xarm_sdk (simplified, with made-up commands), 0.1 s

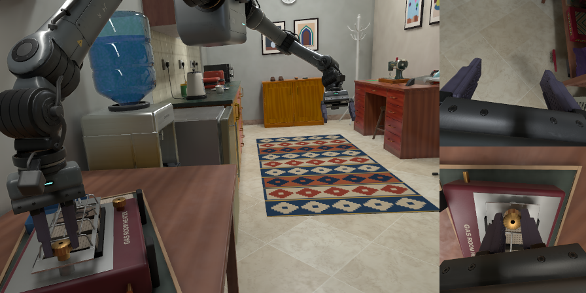R 1 -839 125, 0 0 -100, -63 -78 0, 27. L 443 139 140, 14 -73 -67, -99 -17 -3, 94. Base. Camera 403 -1167 378, -33 91 -25, 94 32 -8
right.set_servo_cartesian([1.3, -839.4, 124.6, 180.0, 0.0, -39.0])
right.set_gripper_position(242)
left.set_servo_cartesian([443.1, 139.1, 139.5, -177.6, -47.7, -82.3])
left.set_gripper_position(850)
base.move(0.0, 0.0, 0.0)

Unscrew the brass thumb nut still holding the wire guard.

right.set_servo_cartesian([1.4, -839.3, 124.6, 180.0, 0.0, -39.0])
right.set_gripper_position(378)
left.set_servo_cartesian([443.1, 139.1, 139.6, -177.6, -47.7, -82.3])
